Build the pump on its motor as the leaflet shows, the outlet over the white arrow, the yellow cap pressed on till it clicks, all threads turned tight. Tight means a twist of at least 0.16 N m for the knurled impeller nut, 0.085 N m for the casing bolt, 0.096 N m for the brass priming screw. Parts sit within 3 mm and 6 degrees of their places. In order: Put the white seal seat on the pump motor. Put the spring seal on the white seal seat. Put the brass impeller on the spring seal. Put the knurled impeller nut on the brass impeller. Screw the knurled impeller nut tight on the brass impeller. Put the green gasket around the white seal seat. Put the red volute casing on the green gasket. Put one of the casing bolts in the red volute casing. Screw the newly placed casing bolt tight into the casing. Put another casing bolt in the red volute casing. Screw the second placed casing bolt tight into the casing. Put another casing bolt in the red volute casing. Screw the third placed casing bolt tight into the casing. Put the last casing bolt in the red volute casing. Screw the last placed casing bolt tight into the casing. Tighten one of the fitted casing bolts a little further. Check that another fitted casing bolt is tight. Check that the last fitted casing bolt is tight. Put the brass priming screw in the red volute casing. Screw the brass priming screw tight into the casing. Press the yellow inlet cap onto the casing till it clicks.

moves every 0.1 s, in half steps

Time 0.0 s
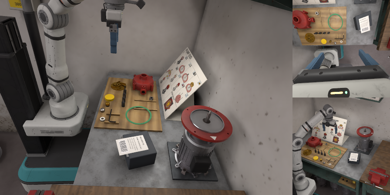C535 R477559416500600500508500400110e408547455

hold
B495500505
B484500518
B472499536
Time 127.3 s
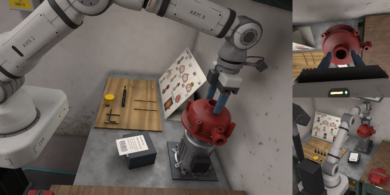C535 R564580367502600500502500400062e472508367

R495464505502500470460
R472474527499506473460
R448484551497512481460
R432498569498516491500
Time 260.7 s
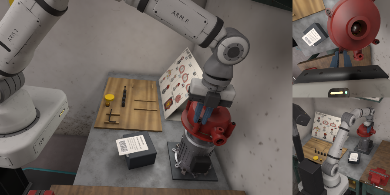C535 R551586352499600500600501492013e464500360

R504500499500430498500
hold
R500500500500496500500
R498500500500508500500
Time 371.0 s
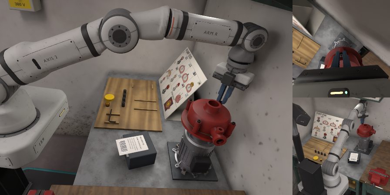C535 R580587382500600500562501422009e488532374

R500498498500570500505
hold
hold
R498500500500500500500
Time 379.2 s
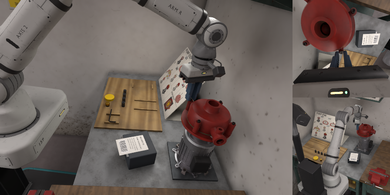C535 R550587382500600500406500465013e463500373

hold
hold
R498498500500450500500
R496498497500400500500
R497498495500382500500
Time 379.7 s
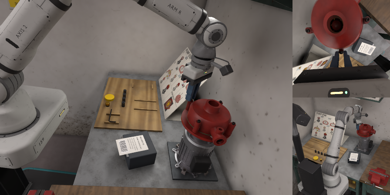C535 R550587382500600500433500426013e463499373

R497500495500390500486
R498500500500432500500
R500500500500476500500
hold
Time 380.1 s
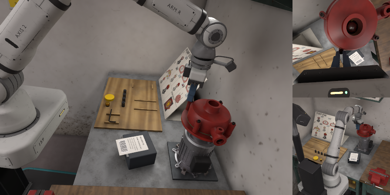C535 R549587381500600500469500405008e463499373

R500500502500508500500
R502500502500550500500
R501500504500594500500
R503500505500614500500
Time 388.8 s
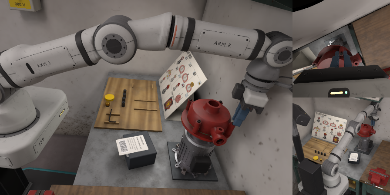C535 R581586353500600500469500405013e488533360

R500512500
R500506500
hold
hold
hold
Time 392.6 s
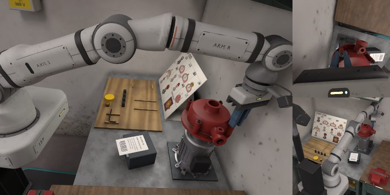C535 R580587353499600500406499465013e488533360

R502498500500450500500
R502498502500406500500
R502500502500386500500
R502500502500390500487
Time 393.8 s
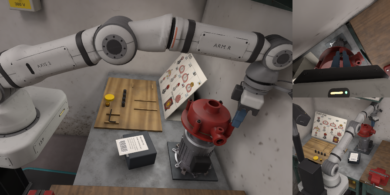C535 R580587353499600500446500416008e489534360

R496500497500614500500
R496500497500610500510
R498500498500570498504
R500500500500526498500
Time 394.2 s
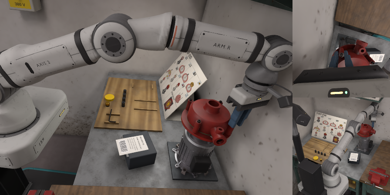C535 R580587353500600500407500464013e488532360

hold
hold
hold
hold
R500484500500500490500
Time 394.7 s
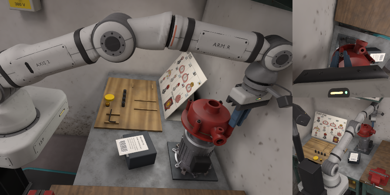C535 R580587353501600500406501465013e488532360

R502474500500500476500
R500470500501498460500
R500478502501494451500
R495484503499492451500
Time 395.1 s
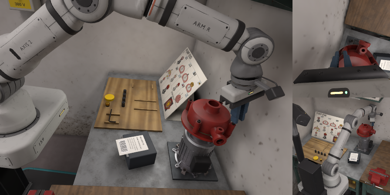C535 R580582353530595501412528462013e474511360

R488476512488468465500
R479464523474438485500
R478460530466422496500
R476460530464420499500
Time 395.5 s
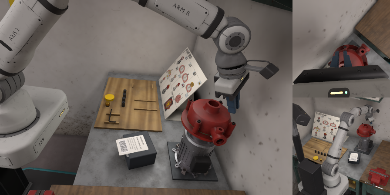C535 R576575358541591501443527422013e463500362

R473462525464420499500
R472464521465420500500
R469472513465420500500
R467476504464420499500
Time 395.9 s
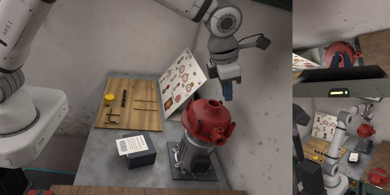C535 R569568362541591501499502400013e456494364

R461484493463420501500
R458488486463420501500
R457492478464420499500
R455498471464418499500
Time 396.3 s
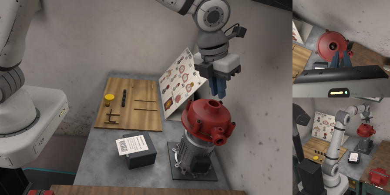C535 R560566358541591501555476420013e449489364

R453510469466420506500
R455524469468422516500
R466552475477438534500
R479576484488460553500
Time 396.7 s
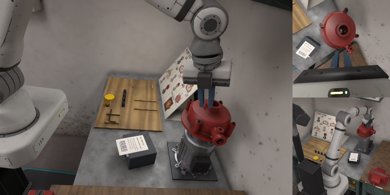C535 R551574353523597501591479463013e448489361

R491576492494480552500
R498554500497492536500
R496524501498498520500
hold
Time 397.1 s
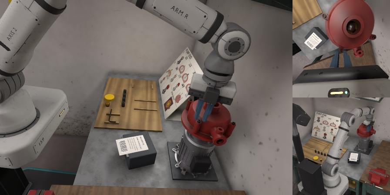C535 R551583352499600500595501469013e463499360

R500502500
hold
hold
R500504500
R500512500
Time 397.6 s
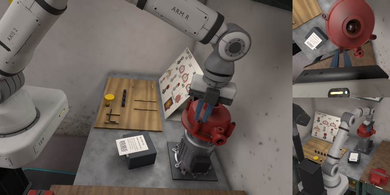C535 R551584352499600500595501469013e463500360

R500516500
R500514498
R500508498
hold
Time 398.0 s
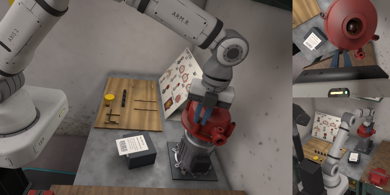C535 R551587352499600500595501469013e464500360

hold
R498500502500500500487
hold
hold
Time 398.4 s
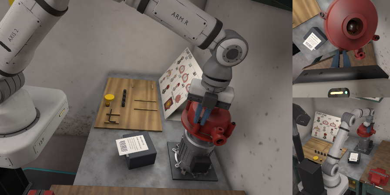C535 R551587352499600500595501469009e464500360

hold
R500498500500504500500
R498498500500540500500
R496498501500588500500
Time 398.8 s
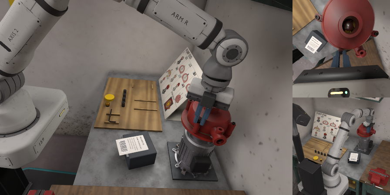C535 R551587352499600500587501450009e464500360

R495498503500614500500
R497498504500616500510
R498498502500578500505
R500498502500532500500
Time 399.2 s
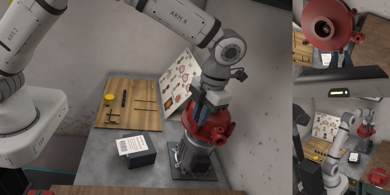C535 R550587352500600500536500407015e463500360

R500500500
R500500500500496500500
R500500498500460500500
R500500498500412500500
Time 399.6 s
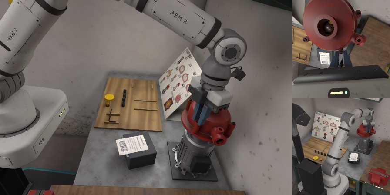C535 R550587352500600500554500416014e463500360

R503500496500388500500
R503500496500386500486
R502500498500420500500
R500500500500468500500
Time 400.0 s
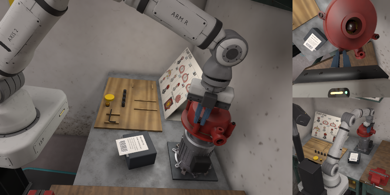C535 R551587352500600500595500469009e464500360

R500498500500494500500
R500498500500504500500
R498498502500540500500
R498498502500588500500
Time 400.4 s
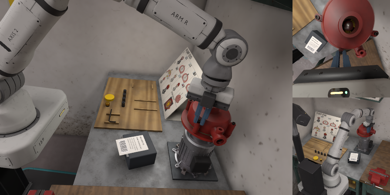C535 R551587352500600500587500450009e464500360

R495498503500614500500
R497500504500616500510
R498500502500578500505
R500500500500532500500
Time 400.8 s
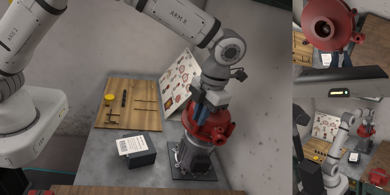C535 R550587353500600500536500407019e463500360

R500500500
hold
hold
R500500500500496500500
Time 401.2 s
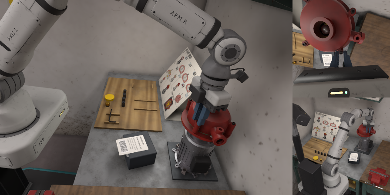C535 R550587353500600500535500406014e463500360

R500500498500460500500
R500498498500412500500
R503498496500388500500
R503500496500386500486
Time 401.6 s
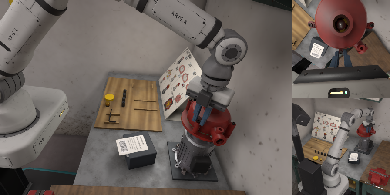C535 R551587352500600500584500446014e463500360

R502500498500420500500
R500500500500468500500
hold
R500500500500504500500
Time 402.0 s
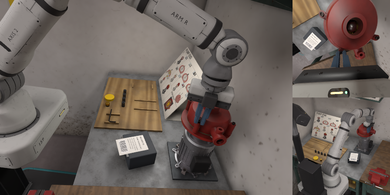C535 R551587352500600500595500469008e464500360

R498500502500540500500
R498500502500588500500
R497500504500614500500
R497500504500616500510
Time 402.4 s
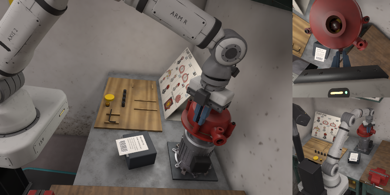C535 R550587352500600500557500418008e463500360

R498500502500578500505
R498500502500532500500
R500500500
hold
hold
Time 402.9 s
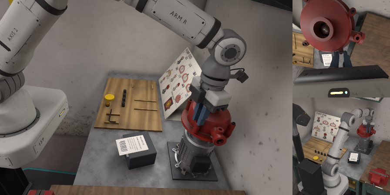C535 R550587353500600500535500406013e463500360

hold
R500476500501500492500
R500448502501500482500
R499418504501498462500
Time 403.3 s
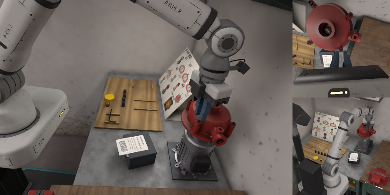C535 R550580353509600501535497406013e459496361

R502404513500494447500
R506414542495480450500
R514442576488464465500
R529480593483454483500
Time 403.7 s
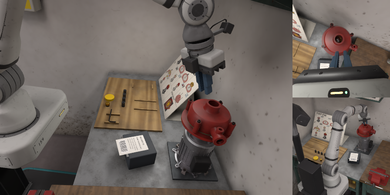C535 R553564364540592501549480415013e441485365

R542508591479450494500
R559532574476448498500
R573546556478448500500
R580556539479450504500
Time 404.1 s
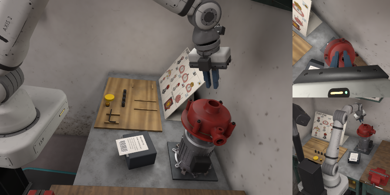C535 R566572379540592501577467445013e452491371

R578558527482456509500
R560550517487466524500
R539538509493478539500
R525530507496486544500
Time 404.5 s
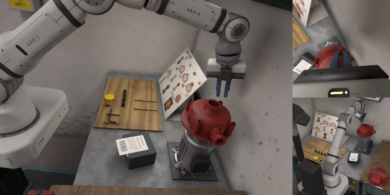C535 R578581382519598501593482467013e473510373

R514522503499492540500
R502512500500498533500
R496504497499502518500
hold
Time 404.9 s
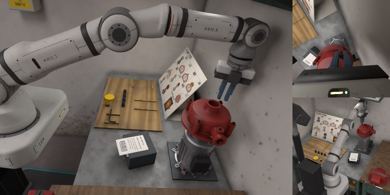C535 R579584383499600500595501469013e487531374

R498498502500500500500
hold
R500502500
R498506498
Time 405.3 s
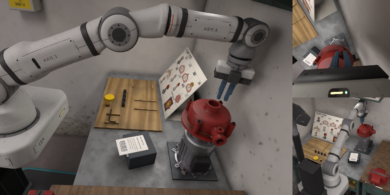C535 R579584383500600500595500469013e487531374

R498510498
R500514500
R500514500
hold
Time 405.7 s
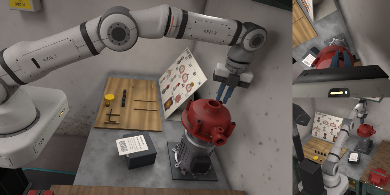C535 R579587382499600500595501469013e487531374

hold
hold
R500500500500500500487
hold
hold
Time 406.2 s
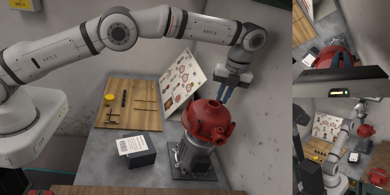C535 R579587382499600500595501469009e487531374

hold
hold
R502500500500532500500
R502500498500580500500
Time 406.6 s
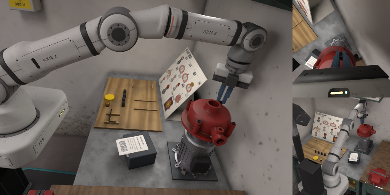C535 R579587382499600500588501453009e487531374

R504500499500610500500
R503500496500618500510
R503500496500588500504
R500500498500540500500
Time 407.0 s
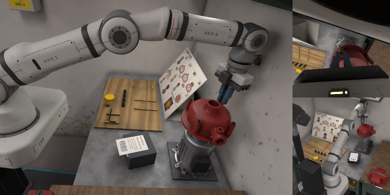C535 R580587382499600500536501407015e488533374

hold
hold
R500498502500468500500
R498498502500420500500
